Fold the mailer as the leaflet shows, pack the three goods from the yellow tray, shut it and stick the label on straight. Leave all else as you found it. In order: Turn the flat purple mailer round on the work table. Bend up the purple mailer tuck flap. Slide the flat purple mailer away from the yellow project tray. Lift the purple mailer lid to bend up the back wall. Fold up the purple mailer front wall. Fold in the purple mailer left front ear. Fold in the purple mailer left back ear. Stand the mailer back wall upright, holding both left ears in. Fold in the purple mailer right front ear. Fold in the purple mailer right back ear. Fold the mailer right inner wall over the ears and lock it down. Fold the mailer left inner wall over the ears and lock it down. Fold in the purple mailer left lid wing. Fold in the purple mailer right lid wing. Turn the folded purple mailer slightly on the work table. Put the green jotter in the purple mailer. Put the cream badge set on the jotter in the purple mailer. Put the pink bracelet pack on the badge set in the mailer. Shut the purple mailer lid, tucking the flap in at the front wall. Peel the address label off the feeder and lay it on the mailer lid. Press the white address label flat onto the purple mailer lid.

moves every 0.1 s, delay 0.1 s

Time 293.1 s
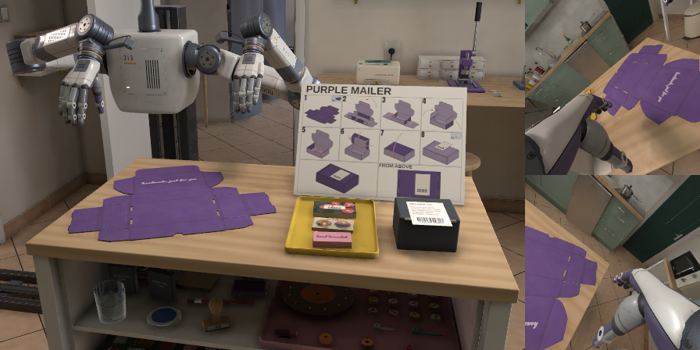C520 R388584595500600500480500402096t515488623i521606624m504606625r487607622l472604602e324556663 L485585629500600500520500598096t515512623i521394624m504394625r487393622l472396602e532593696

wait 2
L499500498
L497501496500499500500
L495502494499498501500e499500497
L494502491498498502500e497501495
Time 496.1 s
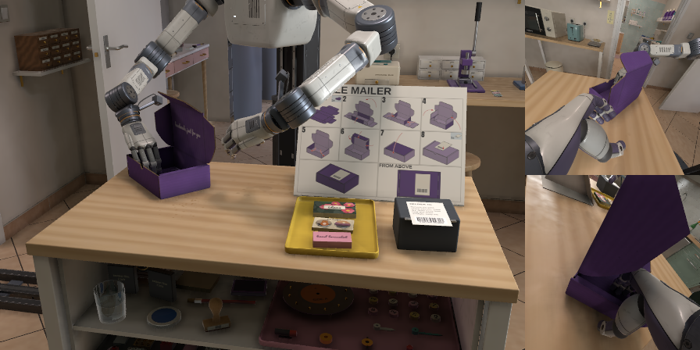C520 R416632628507600505555500416059t515508624i521584625m505581624r487587621l473588609e404568722 L486601589494568573600500509047t515484624i521422625m504422625r488421622l473420609e567535600

Ri501507501m496520504
Rm496520504
Rm496520504 L489506506501495500500
Rm495521503 L479509520502487500500
L473509517502486500500
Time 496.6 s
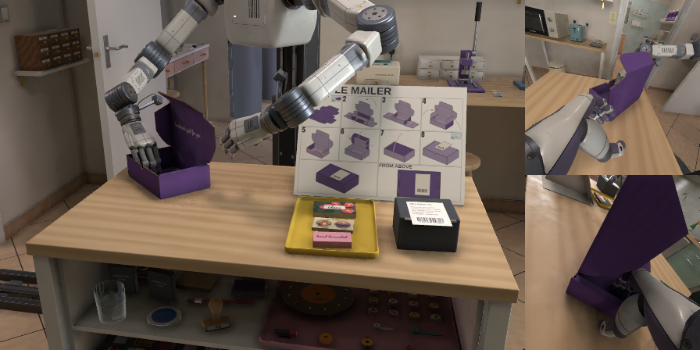C520 R416632628507600505555500416060t515508624i521584626m505582624r487586621l473588609e404568722 L483602592490568573599500514047t515484624i521422625m504422625r488421622l473420609e568535600

Ri501507500 L472505500501489500500
Ri501508499 L471503487501492500500
Rm497514503 L472503485501493500500e486504495
Rm498511504 L472503488500493500500m501497501
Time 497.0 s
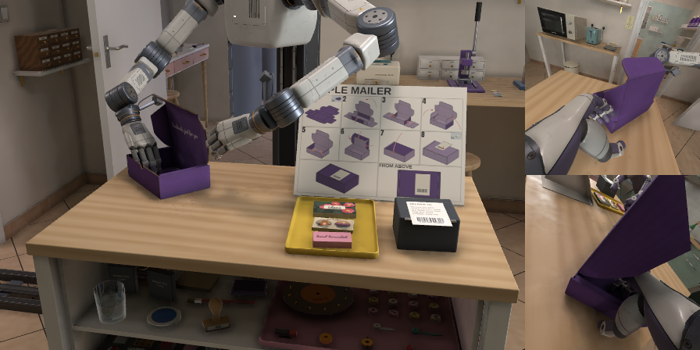C520 R416632627506600504555500416068t515508624i522589626m502593623r487586621l473588609e404569722 L471603592478567571595500530046t515484624i521422625m504425625r488421622l473420609e566536600

Rm499507505 L472503493499493499500
Ri499496500m499504505 L473503500498492499500m500496501
Ri499494500m499499505 L475502507498491499500m500496500
Rm499496505 L480502514497491498500m500499500
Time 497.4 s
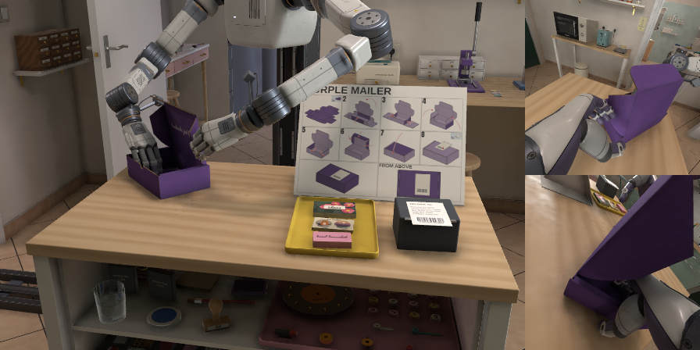C520 R416632627506600503555499416071t515508624i521590625m503598624r487586621l473588609e404569723 L462603592471569567592500540045t515484624i520426625m504422626r488421622l473420609e564537599

Ri500497500m499493505 L483502520496491498500i501495501m500501500
Rm499491505 L488502524496491498500i501494501
Rm499489505 L492502524497492498500i501494501
Rm499487505 L495502516498495498500
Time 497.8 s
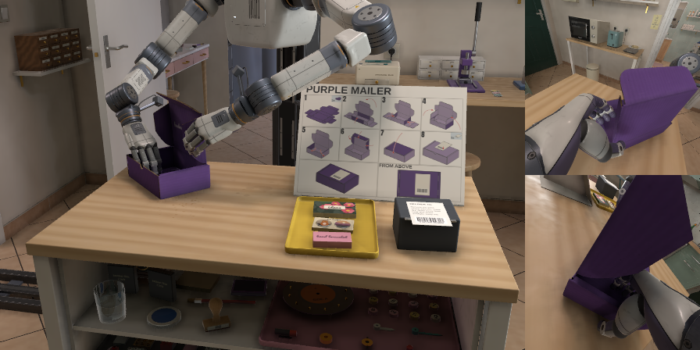C520 R416632626506600502555498416068t515508624i521586625m504597625r487586621l473588609e404569723 L456603601464574557585500553048t515484624i521421626m504422625r488421622l473420609e566532599

Rm499485505 L497502506
Rm499483504 Li501500500
Rm499482503 Li501501500
Rm499481503 L497503498i501502500
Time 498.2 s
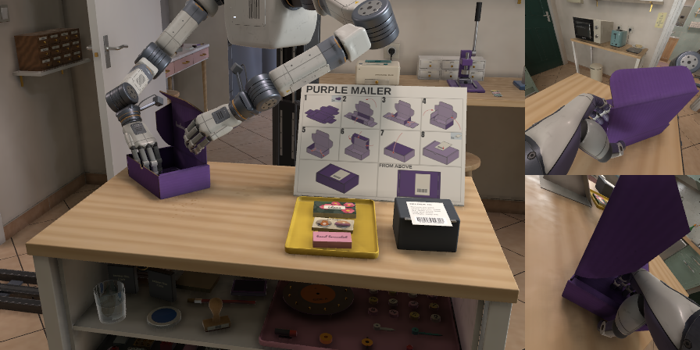C520 R417631626506600502555498416067t515508624i521586625m504594626r487586621l473588609e404569722 L456603603464574556584500554049t515484624i521419626m504422625r488421622l473420609e565530598

Rm499480502 Li501503500
Rm500478502 Lt500496501i500499500m500505500r500505500l500505500
Rm500477501 Li499499500
Rm500476501 Lt500496501m500505500r500505500l500505500
Rm500476500 Lt500495500m500505500r500505500l500505500
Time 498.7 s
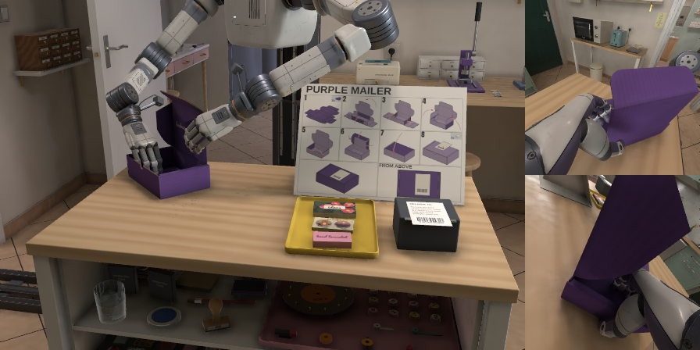C520 R417631626506600502555498416066t515508624i521586625m504592626r487586621l473588609e404569722 L456603603464574556584500554044t515481625i521419626m504426625r488426622l473424609e565530598

Rm500475500 Lt500495500m500505500r500505500l500505500
Rm500474499 Lt500495500m500505500r500505500l500505500
Rm500473499 Lt500495500m500505500r500505500l500505500
Rm500473499 L497502499t500495500m500500499r500505500l500505500
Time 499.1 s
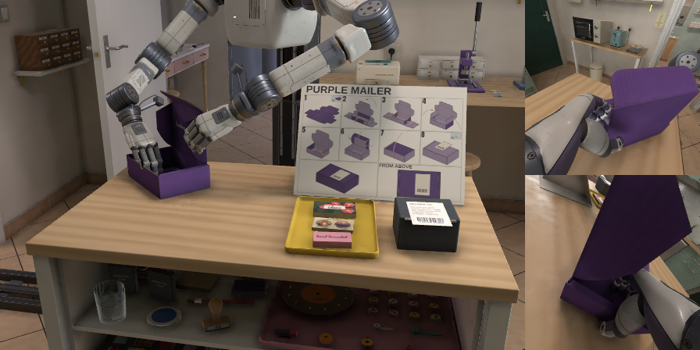C520 R417631625506600502555498416065t515508624i521586625m504591626r487586621l473588609e404569722 L456603603464574556584500554037t515476625i521418626m504431626r488431622l473429609e565530598

Rm500479500 Lt500495500m500499500r500505500l500505500
Rt500505500i500497500m500493500 Lt500495500m500499500r500505500l500505500
Rt500511500i500494500m501495500 Lt500495500r500505500l500505500
Rt500514499i500493500 Lt499495500r500505500l500505500
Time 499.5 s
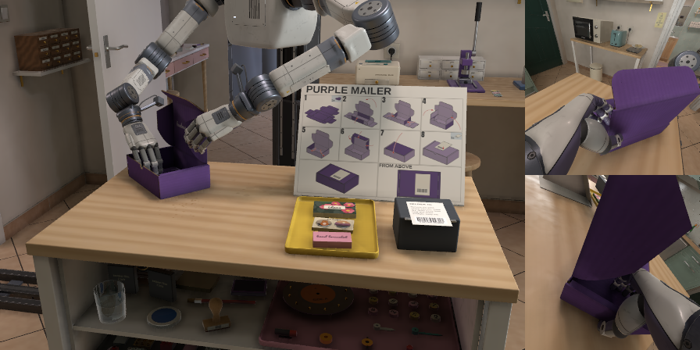C520 R417632625506600502555499416065t515509624i521585625m504592624r487586621l473588609e404569722 L456603603464574556584500554031t516470625i521418626m504431626r488437622l473436609e565530598

Rt500509499m500493502r500496500l500495500 Lt500498499m500501500r500502500l499502500
Rt500505499i500493500r500495500 Lt502483494i500510499m500506498r500490500l500490500
Rt500502500i500494500m500492502l499496500 Lt504469486i500518497m500510496
Rt500501500 Lt504468485i500519497m500511496
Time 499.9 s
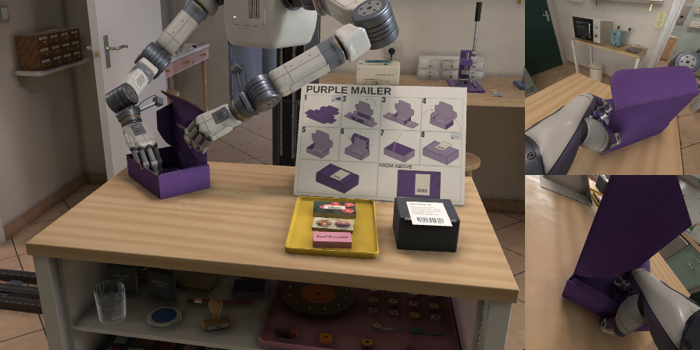C520 R417632626506600503555499416062t515514624i521587625m504595623r487582621l474583609e404569722 L456603604464574556584500554020t516463623i520423625m504433625r488436622l472434609e565530598

Rt500499500i500495500m500492502 Lt502480491i500512498m501510497r500499500l500498500
Rt500499500r500499500 Li500508498m501511497r500502500l500502500
Rt500499500 Lt502485493i500509498m501512496
Rt500499500m500493503 Lt503481490i500510497m500512495
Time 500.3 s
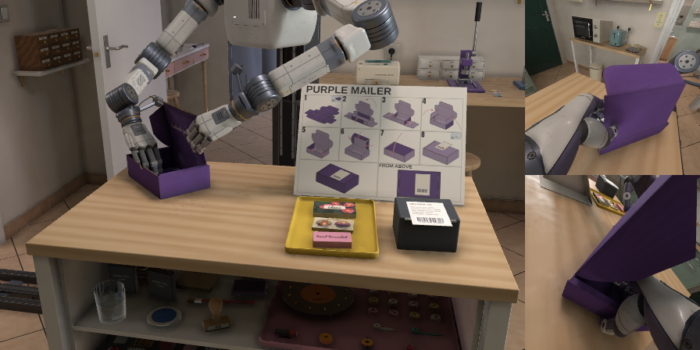C520 R417632626506600503554499416063t515513624i521587625m504595623r487581621l473583609e404569722 L456603604464574557584500554000t516451619i521434624m504438624r488432622l473430609e565530598

Rt500497500i500498501r500505500l499505500 Lt502484491i500507498m500510495
Lt502483492i500508498m500513495r500503500l500503500
Rt500496500i500498501m500490503l500501500 Lt502481490i500509497m501513494
Rm500487503l500501500 Lt501487494i500506498m501512495
Rm500485503 Lt502482491i500508497m501513494
Ri499497500m500483503l499501500 Lt501486494i500506499m500512495
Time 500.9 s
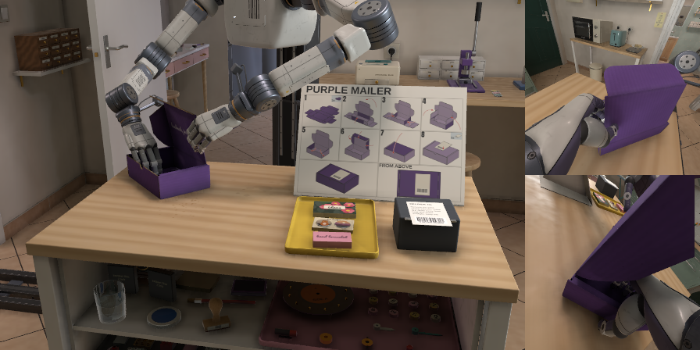C520 R417632626507600503554499416068t515508624i521587625m504595623r487586621l473589609e404569722 L456603604464574556584500554000t516452621i521435624m504439625r488436622l473434609e565530598

Rm500482503 Lr500502500l500501500
Ri499497500m500480503 Lt502483492i499508498m501513494
Rm500479503 Lt502479489i499510497m501514493
Rm500477503 Lt503476486i500512495m501516492
Rm500476502 Lt503476486
Ri500501500m500475502 Lt503475486i500513496m501517492r500501500l499502500
Rm500474501 Lt502483492i500509498m501511495l500501500
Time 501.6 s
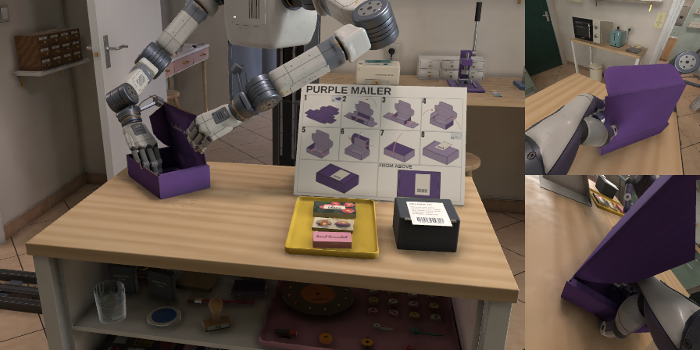C520 R417632625506600502555499416065t515508624i520584625m504592625r487586621l473588609e404569722 L456603604464574556584500554000t516451621i521435624m503439625r488438622l473435609e565530598

Rm500473501 L498500496500500500500t500496498i500502499m500503499r500499500
Rm500472500 L501500492500501500500t500502500i500499500m500499500r500498500l501497500
Rm500472499 L506501483500503499500t500503500i500496500m500496500r500495500l500495500
Rm500472499 L510501474500506499500t499508500i500493501m500493500r500493500l500492500e505503503
L512499468500509500500t498527501i500480501m500484500r500486500l500486500e502504502
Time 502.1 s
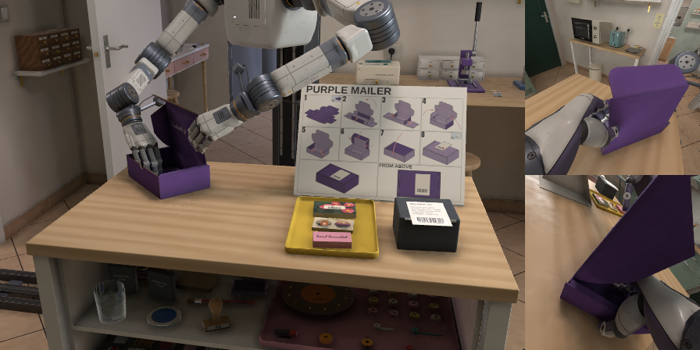C520 R417631625506600502555498416065t515508624i520585625m504591626r487586621l473588609e404569722 L458603601465574557585500552006t517456622i521432624m503438625r488436622l473433609e567531599

Rm501472498 L511497468500511500500t498529501i500484501m500487500l500489500e498502500
Rm501472498 L508495473497511498500t499520501i500493500l499493500e495500498
L503494477495510497500t500507501i500504500
Rt500501500m500472498 L501495479494510497500i500507500r500499500
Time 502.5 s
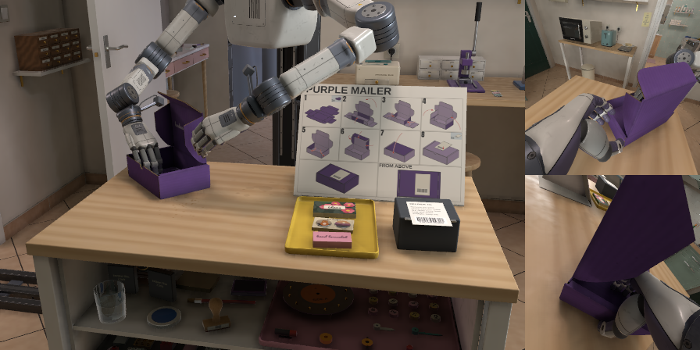C520 R417632625506600502555498416065t515507624i520585625m504590625r487586621l473588609e405569722 L465601589474576560592501539048t515482623i521416625m503423625r488423622l473420609e566532599

Rl499500500 L500495482494508498500
Ri501500500m500488500 L499498489496505498500
Ri501497501m500496501
Rm500502502l499500500 L498503497t500501500
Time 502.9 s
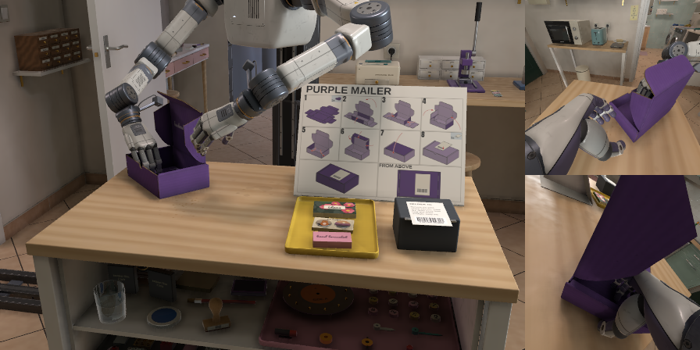C520 R416632626506600504555500416053t515508624i520589624m504564623r487587621l472588609e404569722 L466598583483581556596501529047t515484625i521422625m503422625r488422622l472420610e563531598

Ri501495502m500506503
Rm500509503r500498501
Ri501494502m499513504
Ri501492502m499515504
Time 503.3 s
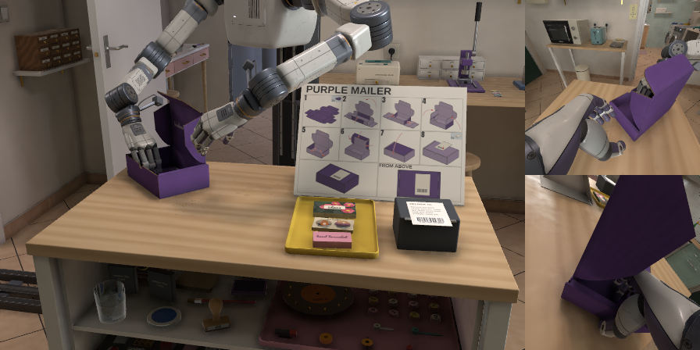C520 R416632627506600504554500416054t515508624i521590625m505565623r487588621l472589609e404569722 L466598582483581556596500528047t515484625i521422625m503422625r488422622l472420610e563531598

Rm499518504
Ri501490501m499521504r500497500
Rt500503500i501494501m500513504r500497500l499497501 Lt500502500i500498500m501498500r500498500l500498500
R498520503506500501500t500506500i500495500m500500502r500495500l500494500 L503503494499495498500t500514500i500486500m501486500r500486500l500487498
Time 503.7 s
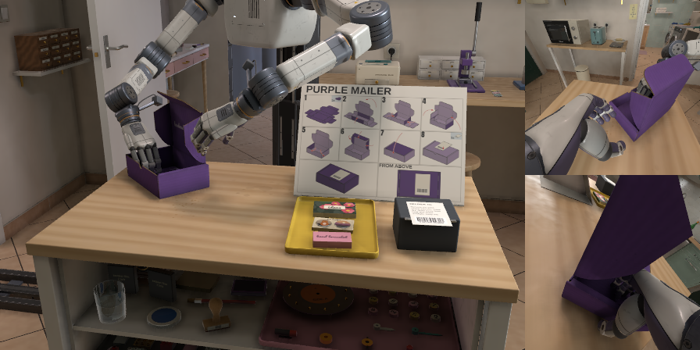C520 R416632627506600504554500416057t515508624i521590626m504570623r487586622l473589609e404569722 L466598583483581556596500528047t515484625i521422625m503422625r488422622l472420610e563531598

R499512497502500500500i500496500m500499502r500495500 L512502489497488496500t500517500i500483500m500483500r500483500l500484497
R499505496501500500500t500505500m500498502r500495500l500496500 L518500487496484494500
R498499497t500501500i500495500m500499502r500495500l499496500 L519498487495482494500
R495492502t500501500m500498502r500495500l499495500 L518498488494483494500m500498500
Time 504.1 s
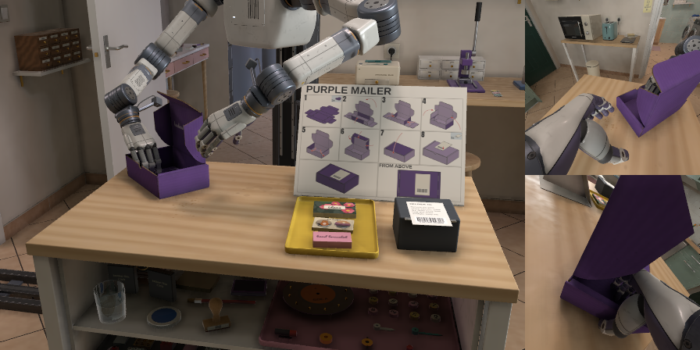C520 R416632626507600502555498416051t515511624i521587626m504567624r488580622l474582609e404569722 L472598579479585549589496545080t515500625i521406626m504406625r488405622l472404607e572525600

R491487509503499499500i500496500m500497501r500495500 L519499489494483493500i500499500r500499500
R490488513502498498500i500495500m500495500r500495500l499496500 L520499490495483493500
R491492512502498499500i500495500m500495500r500495500l499495500 L520498490495483494500
R495496507501499499500i500495500m500495500r500495500l500495500 L520499490495483494500
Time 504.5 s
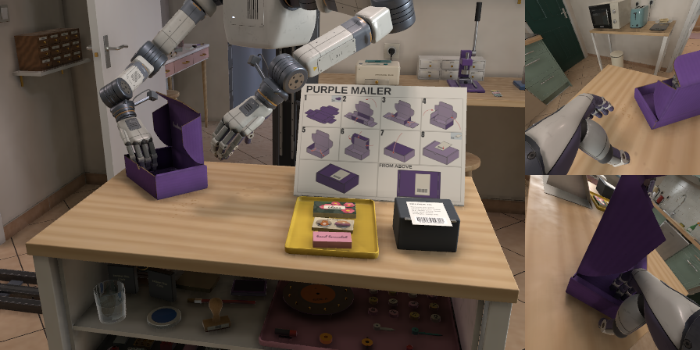C520 R413628629508600505556500417045t515512624i521580626m504563625r488574622l473576609e401567725 L480598574477590536574492566082t515502625i521404625m504405625r488404622l472403606e580519603

Ri500495500m500495500r500495500l500495500 L520500489495483493500
R500501500i500495500m500495500r500494500l500495500 L520501489494483493500
Ri500494500m500495500r500495500l500495500 L519501489494483494500
Ri500494500m500495500r500494500l500495500 L519501489494482494500
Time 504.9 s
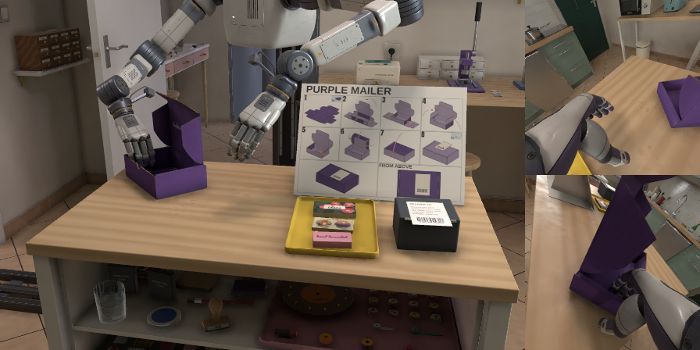C520 R412627630509599506557500418040t515512624i521575626m504558626r488568622l473570609e400567726 L488598570478594525558492581082t515502625i521404625m504405625r488404622l472403606e584517606

Ri500494500m500494500r500494500l500495500 L519500489494482493500
Ri500494500r500494500l500495500 L519501489495483493500
Ri500494500m500499499r500494500l500495500 L519502489495483494500
Ri500494500r500494500l500495500 L519502489494483494500
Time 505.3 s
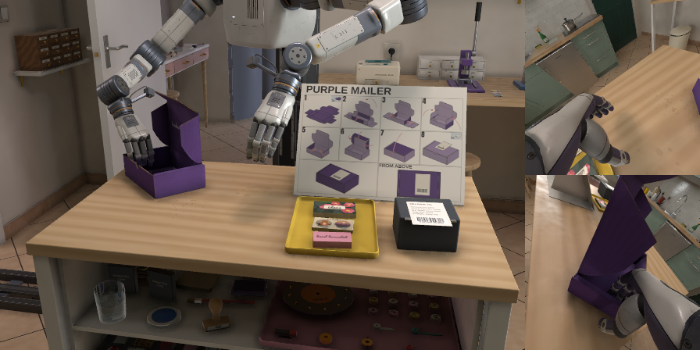C520 R412627631509599506557500418033t515512624i521568626m504552626r488561622l473564609e400567726 L497598565483598512534494594082t515502625i521404625m504405625r488404622l472403606e586516607

Ri500494500r500494500l500495500 L518501489494483494500
Ri500494500r500494500l500495500 L512500493496488495500
Ri500494500l500495500 L505500497
Ri500494499l500495500
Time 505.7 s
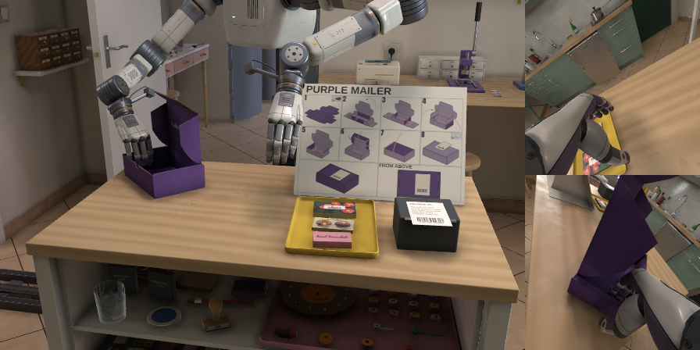C520 R412627631509599506557500418029t515512624i521560626m504553625r488553622l473558609e400567726 L504598560489599502512500599082t515502625i521404625m504405625r488404622l472403606e586517607

Ri500494499l500497500 L500501500
Ri500494500
hold
Rt500514499i500499499m500499500
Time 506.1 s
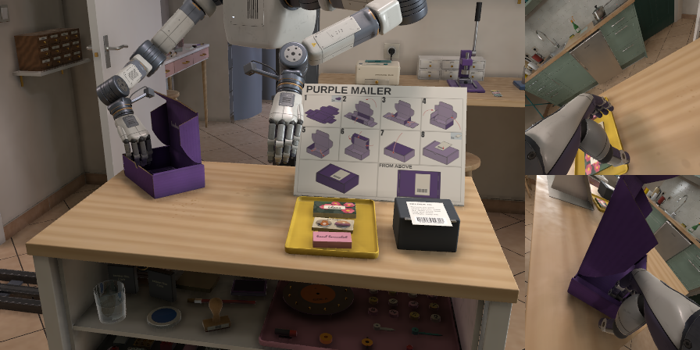C520 R412627631509599506557500418026t515512624i521552626m504553625r488551622l473553609e400567726 L505598560490599501511500599082t515502625i521404625m504405625r488404622l472403606e586517607

R501499501t500510500i500501499 L501500502
R502498503t500512500i500499500m500498500 L502499503
R502498503t500509500 L502499503
Rt500508500i500498500
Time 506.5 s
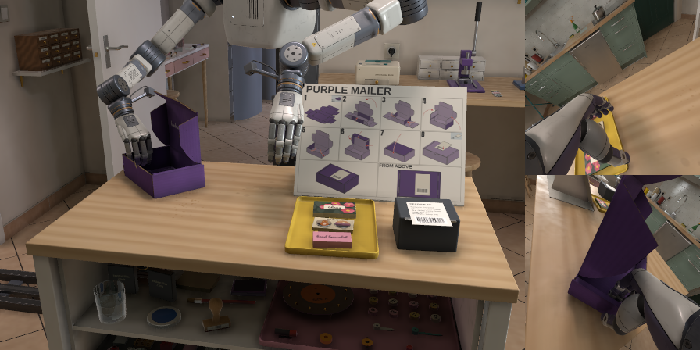C520 R412626631509599506557500418014t515523624i521552625m504552625r488551622l473553609e400567726 L505598561490599502511500599082t515502625i521404625m504405625r488404622l472403606e586517608

Rt500508500
R500501500t500506499i500496499r500496500l500496500
Rt501511497i499492497m500497499
R499501502500499500500t501517495i499489496m500495498r500497498
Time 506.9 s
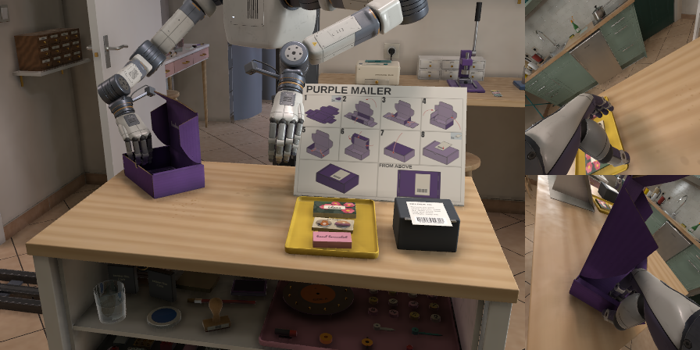C520 R412626631509599506557500418007t515529625i521551626m504551625r487550622l473551610e400567727 L505598561490599502511500599082t515502625i521404625m504405625r488404622l472403606e586516608

R498501504500498500500t501518495i499489496m500496498r501496498
R501501505500495500500t501519494i498488495m500495498
R507500504500490500500r501497499
R513500503501487500500
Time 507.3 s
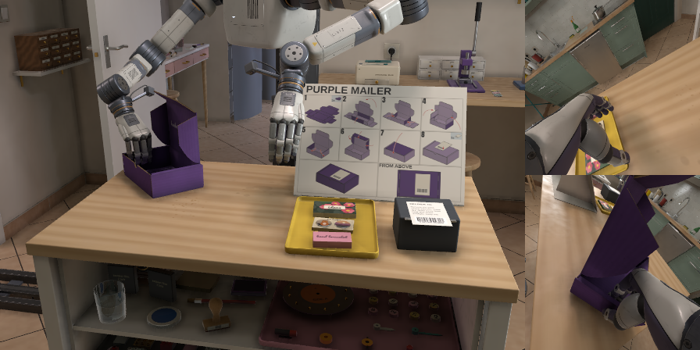C520 R412626633509599506560500420004t515530624i522550625m504549625r488548622l473549609e400567727 L505598561490599502511500599082t515502625i521404625m504405625r488404622l472403606e586516608

R516501502500486500500m501497498
R516500501500487500500
R513500500500490500500
R507501500500494500500
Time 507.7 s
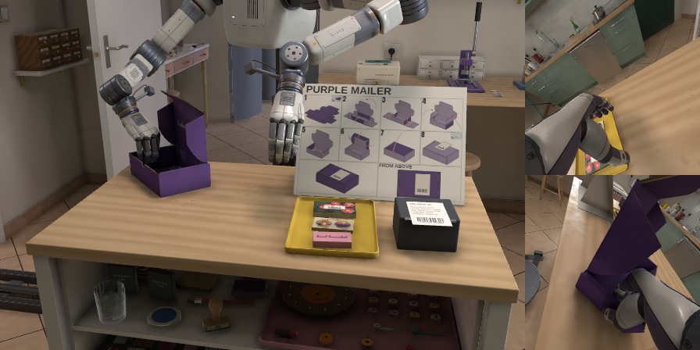C520 R418626634507599508574500433004t516530624i519551626m504549624r488546621l473549609e401567724 L505598561490599501511500599082t515502625i521404625m504405625r488404622l472403606e586516608

hold
R501500500
hold
hold
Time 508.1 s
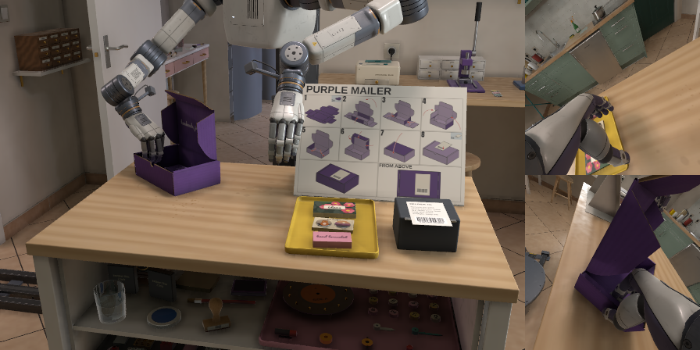C520 R420626634507599508577500437004t516530624i519551626m504549624r488546621l473549609e402567723 L505598561490599501511500599082t515502625i521404625m504405625r488404622l472403606e586517608

hold
Rt499514496i501489495m500498499
Rt500505499i501496499m500499500
Rt500499500i499501500m500501500r500501500l500501500
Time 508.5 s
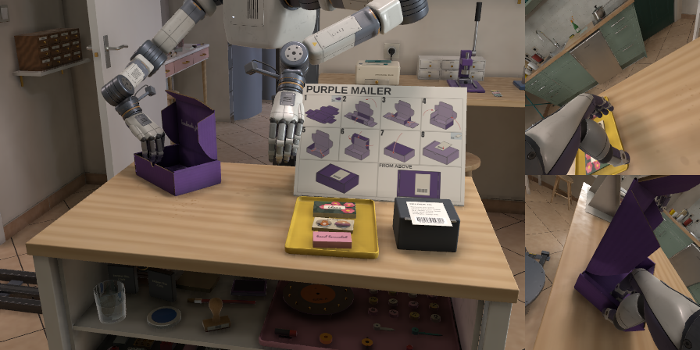C520 R420626634507599508577500437005t516530624i520551626m504549624r488546621l473549609e402567723 L505598561490599502511500599082t515502625i521404625m504405625r488404622l472403606e586516608

Rt500497500i498503500m500503500r500504500l500504500
Rt500495500i499506501m500505500r500506500l500505500
Rt500485499i499522499m500522501r499527502l499523500
Rt500475499i500537497m500526501r500530501l499531500
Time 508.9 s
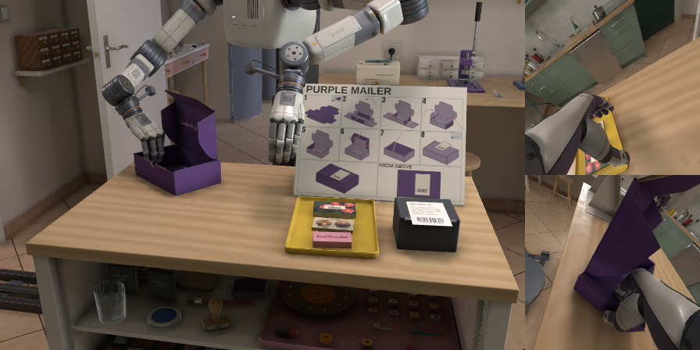C520 R420626634507599508577500437012t516525625i519553626m504553625r488552621l473554609e402567723 L505598561490599502511500599082t515502625i521404625m504405625r488404622l472403606e586516608

Rt500471499i501537497m500536500r500531501l499534498
Rt499484500i502525499r501518500l501521498
Rt499496500i502510501r500515499
hold
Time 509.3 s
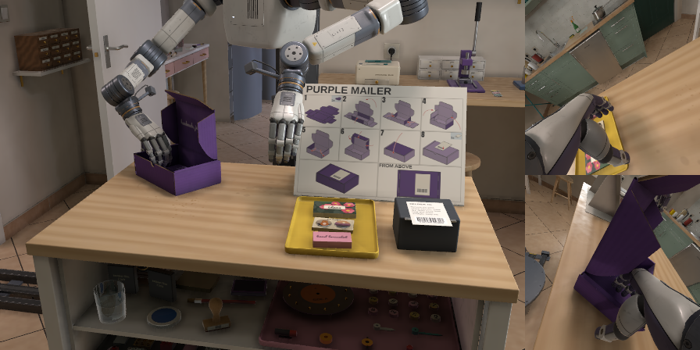C520 R420626634507599508577500437080t515498624i520594625m504592625r488588623l472592608e402567723 L505598561490599502511500599082t515502625i521404625m504405625r488404622l472403606e586516608

Rl500503499
Ri501499500
hold
R500497500e496496500
R499479500
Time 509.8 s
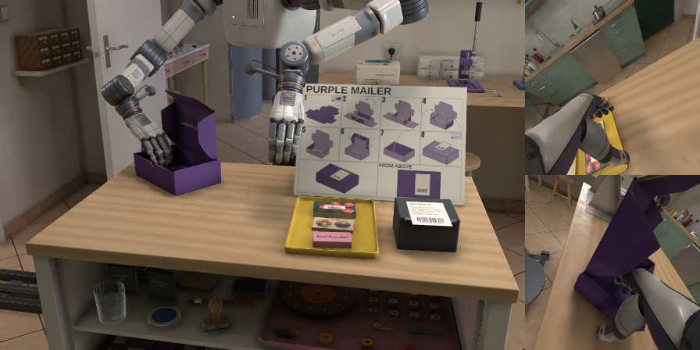C520 R420626634507599508577500437078t515500624i521593625m504593625r488594622l472594607e401566723 L505598561490599502511500599082t515502625i521404625m504405625r488404622l472403606e586516608

R497459501500501500500
R488453504498504499500
R479458508496509497500
R473469512495513497500
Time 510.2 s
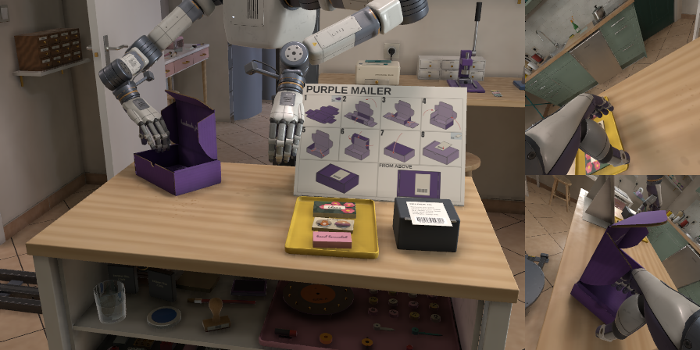C520 R416610635508600506575498433078t515500624i521593625m504593625r488594622l472595607e394562728 L505598561490599502511500599082t515502625i521404625m504405625r488404622l472403606e586516608

R471480514495516498500
R471486515496518498500
R472487515496518498500
R473488514496517498500
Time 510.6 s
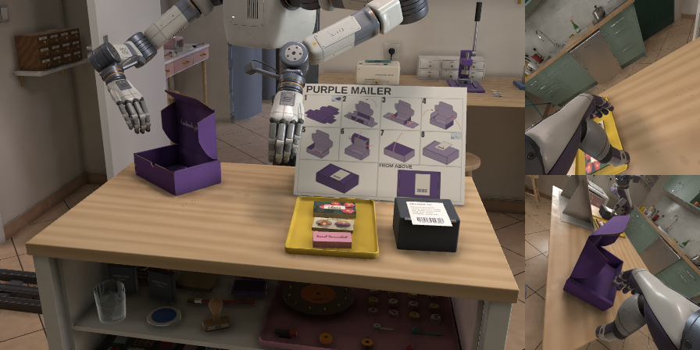C520 R404601640512599497556491418078t515500624i521593625m504593625r488594622l472595607e390562742 L505598561490599502511500599082t515502625i521404625m504405625r488404622l472403606e586516608

R472489515496518499500
R472489515496518499500
R474490514496517499500e496495528
R484493509498511499500
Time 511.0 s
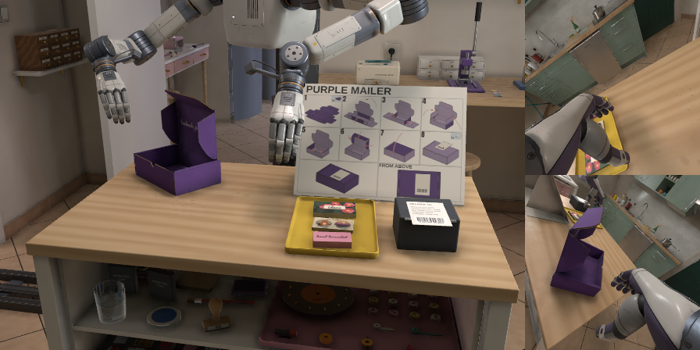C520 R392596645512599488533484407078t515500624i521593625m504593625r488594622l472595607e387561755 L505598561490599502511500599082t515502625i521404625m504405625r488404622l472403606e586516608

hold
hold
hold
hold
